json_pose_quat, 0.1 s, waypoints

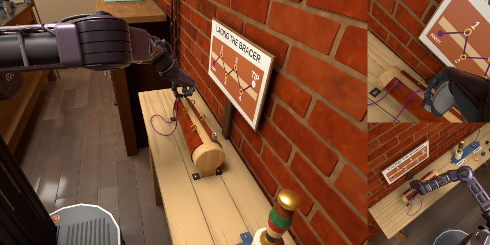R 585 3 155, -2 0 -100, 100 -1 -2, 0, tips 15 31 90, 16 44 92, 5 38 53, -9 35 47, -18 35 43. Base. Camera 399 -661 568, 22 77 -60, 96 -27 1
{"arm": {"position": [0.585, 0.003, 0.155], "rotation": [0.004, -0.709, -0.705, 0.007], "gripper": 0.000, "thumb": [0.015, 0.031, 0.090], "index": [0.016, 0.044, 0.092], "middle": [0.005, 0.038, 0.053], "ring": [-0.009, 0.035, 0.047], "little": [-0.018, 0.035, 0.043]}, "base": [0.000, 0.000, 0.000]}

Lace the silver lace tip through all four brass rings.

{"arm": {"position": [0.619, 0.054, 0.129], "rotation": [0.001, -0.707, -0.707, 0.000], "thumb": [0.016, 0.040, 0.086], "index": [0.018, 0.036, 0.087], "middle": [0.005, 0.038, 0.052], "little": [-0.018, 0.035, 0.042]}}
